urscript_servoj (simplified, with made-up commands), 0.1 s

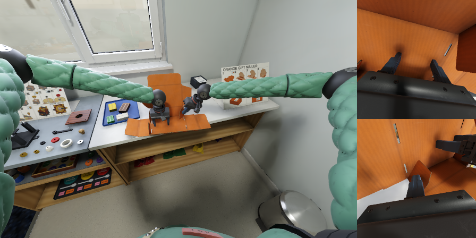R joints 96 45 -110 111 91 -40 54, 760 -80 838, 20 52 -83, -20 85 48, 0. L joints 104 32 -121 112 88 -63 83, 700 72 795, 7 1 -100, -8 100 0, 76. Torso joints 583. Base. Camera 144 -6 1348, 73 -4 -68, -6 -100 0
right: servoj([1.6722, 0.7922, -1.9273, 1.9313, 1.5881, -0.6904, 0.9485])
right: rq_move(255)
left: servoj([1.8085, 0.5550, -2.1112, 1.9556, 1.5287, -1.1028, 1.4508])
left: rq_move(78)
set_torso([0.583])
set_base([0.000, 0.000, 0.0000])

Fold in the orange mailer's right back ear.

right: servoj([1.7001, 0.7230, -1.9613, 1.9243, 1.4420, -0.6810, 1.0932])
right: rq_move(254)
left: servoj([1.8019, 0.5558, -2.1137, 1.9562, 1.5167, -1.0907, 1.4545])
left: rq_move(79)
set_torso([0.579])
set_base([0.000, 0.000, -0.0004])
